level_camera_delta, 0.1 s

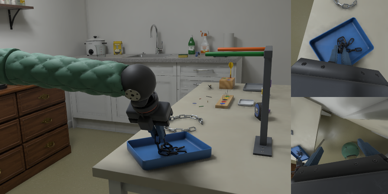R 362 -25 285, 0 100 0, 20 0 -98, 110. L 26 284 779, 23 82 53, 92 0 -40, 12. Camera 1173, -1 22 98, 100 3 0

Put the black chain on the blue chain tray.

R500500500500500500500 L487512496500500500488
